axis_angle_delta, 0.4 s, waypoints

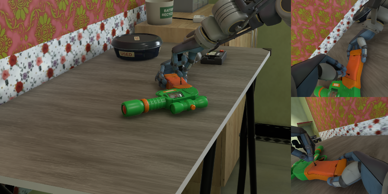R 860 -170 22, -26 85 -45, 96 29 0, 42, tips 12 10 105, 20 65 105, 5 65 105, -9 36 47. L 825 -107 71, 14 -10 -99, -97 20 -15, 0, tips 12 -38 104, 20 -42 105, 5 -41 104, -8 -36 47. Camera 664 1172 446, 19 -93 -33, -98 -20 -2

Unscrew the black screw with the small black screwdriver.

right position: 0.0 0.0 0.0; gripper: 2.8; thumb: 0.1 1.7 -0.2; index: -0.1 -0.8 -0.1; middle: 0.0 -0.8 -0.2; ring: 0.0 -0.1 0.0
left position: -0.1 0.1 -2.1; rotation: 0.04 0.05 1.00 21.6; thumb: 0.1 -0.9 -0.3; index: -0.3 0.5 -0.2; middle: 0.0 0.3 -0.2; ring: 0.0 0.0 0.0
